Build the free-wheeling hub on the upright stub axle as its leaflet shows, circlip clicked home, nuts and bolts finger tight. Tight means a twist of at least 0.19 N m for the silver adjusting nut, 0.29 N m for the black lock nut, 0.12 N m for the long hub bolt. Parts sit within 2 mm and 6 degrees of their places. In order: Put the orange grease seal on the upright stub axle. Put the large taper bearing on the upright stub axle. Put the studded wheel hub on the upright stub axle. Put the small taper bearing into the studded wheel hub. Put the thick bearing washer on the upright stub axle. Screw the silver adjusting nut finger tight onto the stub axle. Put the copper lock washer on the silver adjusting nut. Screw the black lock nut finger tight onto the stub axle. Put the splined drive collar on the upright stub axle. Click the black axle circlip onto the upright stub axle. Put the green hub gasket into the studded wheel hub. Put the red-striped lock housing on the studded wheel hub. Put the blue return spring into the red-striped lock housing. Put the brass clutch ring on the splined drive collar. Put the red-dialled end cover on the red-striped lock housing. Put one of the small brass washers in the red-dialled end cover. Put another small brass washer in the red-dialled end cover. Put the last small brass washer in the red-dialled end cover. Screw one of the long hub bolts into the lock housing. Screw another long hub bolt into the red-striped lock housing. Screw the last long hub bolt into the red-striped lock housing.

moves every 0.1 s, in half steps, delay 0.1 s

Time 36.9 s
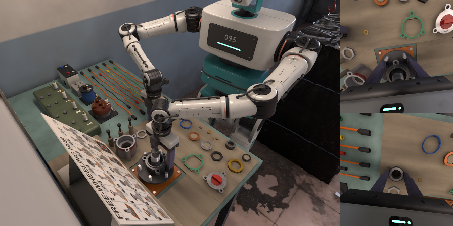C542 R484693442500600500569501427056e454610509 L494684383500600500569500427078e568603378

L500454500
L500430500
L500412500
L502406499e503446497
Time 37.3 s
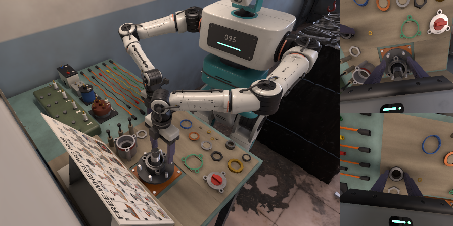C542 R484693442500600500569501427056e454610509 L494670383499600500569500427078e569596377

L507412502
R500498500 L516428509
R500488500 L544464525
R499478498 L572500539501500497482
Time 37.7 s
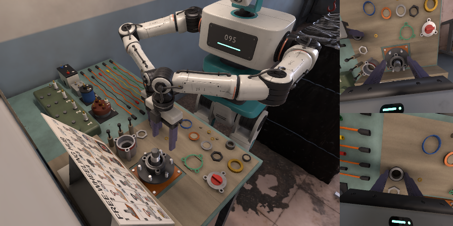C542 R484693443500600500569500427056e454610509 L499656386499600499569500427078e574588374

R501464491 L585524545e562506458
R502452480 L586538547e559510463
R502442457 L583548546e553516469
R502436438 L582554544e545522476
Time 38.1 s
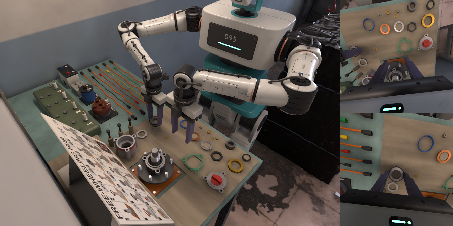C542 R484683438500600500569500427056e453606505 L517663396500600499569500427060e586590366

R502434425 L580556543e544520479
R505436420 L576558542
R506440418 L571560541
R505444416 L567564536
